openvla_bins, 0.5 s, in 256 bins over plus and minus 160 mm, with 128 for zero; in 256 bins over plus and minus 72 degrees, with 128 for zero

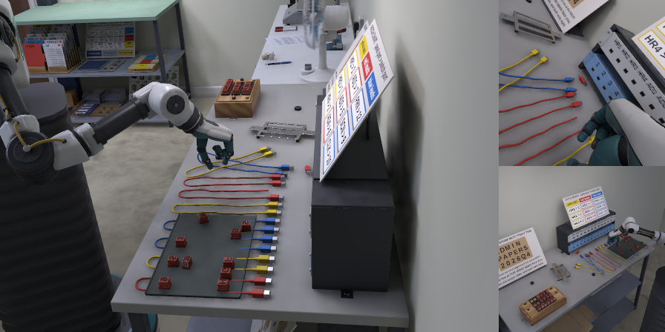R -80 -10 1291, 7 87 48, 88 -28 38, 13, tips 15 27 124, 15 67 125, 7 43 74, -10 40 66, -21 39 59. Base. Camera 1570, -7 -87 -48

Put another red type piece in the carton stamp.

128 128 128 128 128 128 35 128 128 128 128 128 128 128 128 128 128 128 128 128 128 128 114 116 116
